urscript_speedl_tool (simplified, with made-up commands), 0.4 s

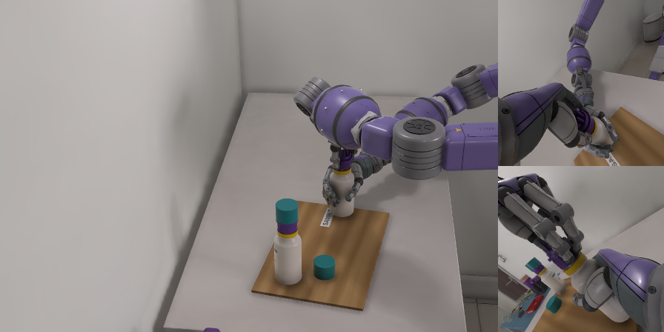R 170 982 1513, -18 24 -95, -98 0 18, 15, tips 14 29 123, 21 65 123, 5 53 124, -12 59 120. L 177 902 1548, 0 100 -1, -55 -1 -83, 40, tips 14 -18 125, 25 -73 125, 7 -73 125, -10 -43 56. Base. Camera 1063, -2 51 86, 100 4 0

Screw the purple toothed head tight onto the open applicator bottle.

right: speedl(in_tool([0.000, 0.008, 0.000, -0.25, -0.01, 0.06]), a=5)
right: rq_move(253)
right: set_thumb([0.000, 0.000, 0.000])
right: set_index([0.001, 0.001, 0.002])
right: set_middle([0.000, 0.000, 0.000])
right: set_ring([0.000, 0.000, 0.000])
left: speedl(in_tool([-0.002, 0.000, -0.002, -0.01, 0.01, -1.71]), a=5)
left: rq_move(109)
left: set_thumb([0.000, 0.011, -0.001])
left: set_index([-0.002, -0.012, 0.000])
left: set_middle([0.000, -0.009, 0.000])
left: set_ring([0.000, 0.004, 0.019])
set_base([0.000, 0.000, 0.000])
